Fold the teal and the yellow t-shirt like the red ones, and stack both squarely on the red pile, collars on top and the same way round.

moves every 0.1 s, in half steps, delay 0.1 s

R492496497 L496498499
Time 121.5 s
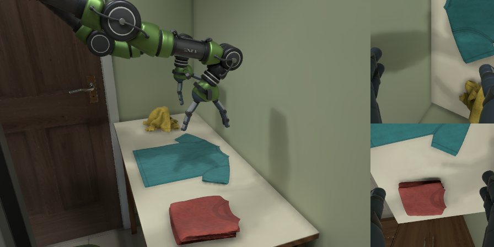C524 R513601474500600500598500522126t500425646i512574647m488574647e453514452 L508603569547588510414548481126t500575645i512426647m488426647e412541547

L496498497
R494496497500502498500t500501500i500499500m500499500 L493498493500498500500t500499500i500501500m500501500
R495496495500506498500t500503501i500498501m500498501 L488496484498494500500t500497501i500502501m500502501
R497498494499510496500t500507503i500495502m500495502 L481496475496490499500t500493503i500505502m500505502
R499498490499514494500t500503501i500498501m500498501 L475496464494486499500t500497501i500503501m500503501
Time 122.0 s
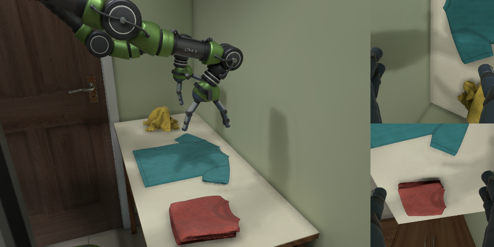C524 R514601474500600500598500520126t500427646i512572647m488572647e454514452 L507603567546588511415548479126t500573646i512427647m488427647e411541547

R501500490499516494500t500510503i500492502m500492502 L470496455492484499500t500490503i500508502m500508502
R506500489499522492500t500500498i500499499m500499499 L463496442490480501500t500499498i500502499m500502499
R510502489499526490500t500499497i500499498m500499498 L457494433488476500500
R510502487497530490500t500498497i500501498m500501498 L452494425488472500500t500502497i500500498m500500498
R510502487497532490500t500502499i500498499m500498499 L446494420486468500500t500498499i500502499m500502499
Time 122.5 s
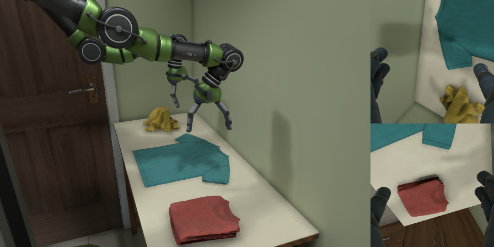C524 R517602472506600498600494505119t500432646i512567647m488567647e452519450 L500602556545589512419546463119t500568646i512433647m488433647e404547543

R508500487499532490500t500505500i500496500m500496500 L447494418486468500500t500496500i500503500m500503500
R508500485499532490500t500505500i500495500m500495500 L445494418486468500500t500495500i500504500m500504500
R506500485499534490500t500505500i500496500m500496500 L446494420486468500500t500495500i500504500m500504500
R508500487499534492500t500505500i500495500m500495500 L446494420486468500500t500496500i500505500m500505500
R506500487501534494500t500505500 L448496420484468498500t500496500i500504500m500504500
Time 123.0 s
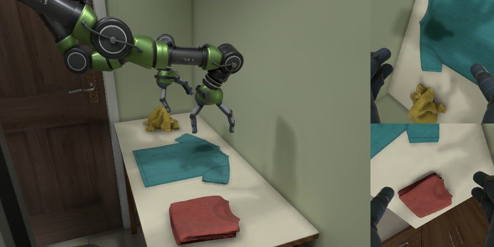C524 R520603469512599494597487480106t500438646i512562647m488562647e448525446 L488601539542590513431541440107t500562646i512438647m488438647e392555536

R504498486501534494500t500505500i500496500m500496500 L448496420484468498500t500496500i500505500m500505500
R500498486501534494500t500505500i500496500m500496500 L448494420484468500500t500496500
R500496486501534494500t500505500i500495500m500495500 L448494422486468500500t500495500i500505500m500505500
R498496488503534496500t500505500i500490500m500490500 L448494424486468502500t500495500i500509500m500509500
R498496488503534496500t500505500i500495500m500495500 L448494424487468506500t500495500i500505500m500505500
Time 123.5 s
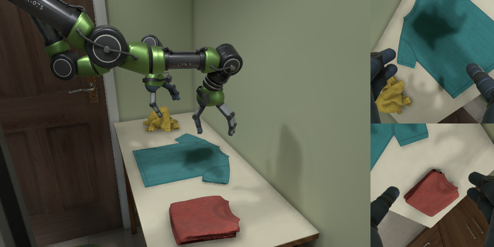C524 R521603466514599491588483456092t500446646i512555647m488555647e445530443 L478600521539591514448534421094t500556646i512445647m488445647e381560532

R495496489504536499500t500505500i500496500m500496500 L450494422486468510500t500495500i500504500m500504500
R495496489504536499500t500505500i500495500m500495500 L452494423488468513500t500495500i500505500m500505500
R495494489504534499500t500505500i500491500m500491500 L452496425488468513500t500499500i500501500m500501500
R491494489504534501500t500506500i500495500m500495500 L452494427488468513500t500492500i500506500m500506500
R489492490504534501500t500505500i500496500m500496500 L452494427486468512500t500496500i500504500m500504500
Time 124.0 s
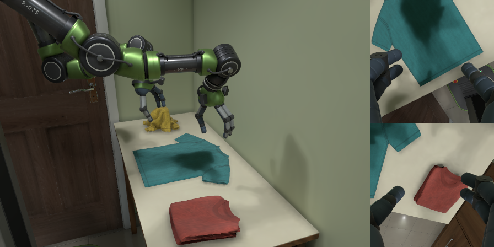C524 R521602464513599490573484434074t500453646i512545647m488545647e442534440 L467599504529595514468523408081t500550646i512452647m488452647e374562529

R487492492506534503500t500506500i500495500m500495500 L452494427486468512500t500495500i500505500m500505500
R489492492506534501500t500505500 L452494427488468513500t500492500i500506500m500506500
R487490494508534503500t500506500i500495500m500495500 L452494427488468514500t500496500i500503500m500503500
R484490496508534503500t500505500i500495500m500495500 L454494427488468514500t500490500i500510500m500510500
R484488496507534505500t500506500i500494500m500494500 L453496429486468514500t500495499i500504499m500504499
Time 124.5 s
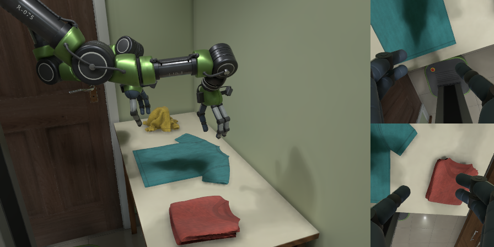C524 R519601462509599492554488417060t500462646i512539647m488539647e438539437 L457598488516598511489512401065t500540646i512459647m488459647e370563527

R482490496507532505500t500505500i500494500m500494500 L453496431488470513500t500488498i500509499m500509499
R482488496509532505500t500505500i500494500m500494500 L455496433488470513500t500495500i500506500m500506500
R482488498509528505500t500505500i500495500m500495500 L458494440488472511500t500496500i500510500m500510500
R484488500507526505500t500505500i500494500m500494500 L463494446488476511500t500497501i500504500m500504500
R484490502505520507500t500505500i500494500m500494500 L470496455491480509500t500496500i500505500m500505500
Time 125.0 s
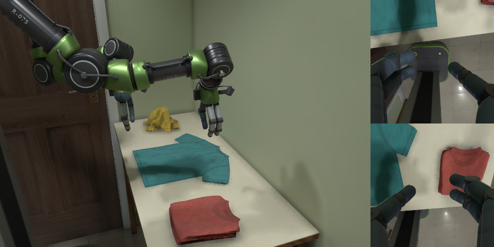C524 R515598461503600497533496406045t500469646i512531647m488531647e434543434 L447598473505600504511504401043t500530645i512471646m488471646e367563525

R488492502505516505500t500502500i500498500m500498500 L477498464493484507500t500496500i500504500m500504500
R492492501504512503500t500508498i500494498m500494498 L481498475495488505500t500496499
R492494501504508503500t500501500i500499500m500499500 L486498484497492504500t500488497i500509498m500509498
R494496501502506500500t500507498i500494499m500494499 Lt500497500i500502500m500502500
Rt500499501i500501501m500501501 L494498497t500492498i500507498m500507498
